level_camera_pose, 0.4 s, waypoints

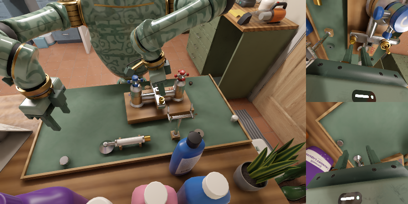R -271 403 270, 1 100 0, 7 0 100, 54. L 45 409 410, 25 97 3, -12 0 99, 24. Base. Camera 1440, 2 76 65, 100 -3 0
R432601317501600500507500600054 L511602352525597503488500599024 B500500500

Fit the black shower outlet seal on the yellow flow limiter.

R432601318501600500507500600054 L512599374518598503487500599037
